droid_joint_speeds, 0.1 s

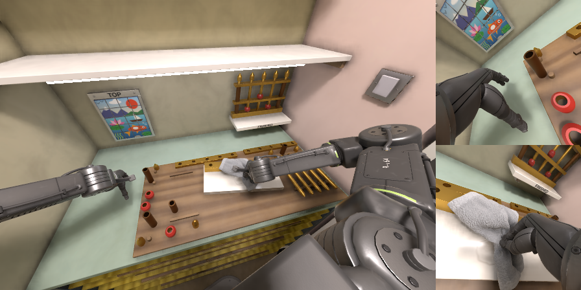R joints 93 77 -126 132 26 -71 123, 418 -330 58, 13 13 -98, 71 -70 0, 0, tips 13 36 104, 19 35 103, 5 48 106, -9 36 47, -18 35 43. L joints 98 34 -123 99 49 -51 87, 581 140 79, 0 0 -100, -100 0 0, 81, tips 13 11 103, 20 -89 104, 5 -90 105, -8 -34 56, -18 -33 50. Torso joints 734. Base. Camera 127 -38 592, 66 -34 -67, -46 -89 0

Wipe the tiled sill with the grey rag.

[-0.04, 0.50, 0.06, -0.02, -0.05, 0.29, -0.40, 0.99, 0.000, 0.000, 0.000, 0.000, 0.000, 0.000, 0.000, 0.000, 0.000, 0.000, 0.000, 0.000, 0.000, 0.000, 0.000, 0.00, 0.00, 0.00, 0.00, 0.00, 0.00, 0.00, 0.00, 0.000, 0.000, 0.000, 0.000, 0.000, 0.000, 0.000, 0.000, 0.000, 0.000, 0.000, 0.000, 0.000, 0.000, 0.000, 0.000, 0.000, 0.000, 0.00]
